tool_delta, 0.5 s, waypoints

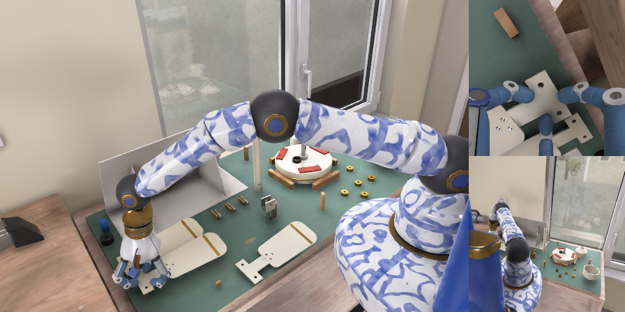R -264 673 563, -11 99 -7, -90 -6 42, 33, tips 0 -26 133, 21 11 133, -21 11 133. Base. Camera 733, -4 52 85, 100 8 0

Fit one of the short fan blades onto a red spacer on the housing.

R438470455499496535485t500507496i491495495m509497495 B500500500
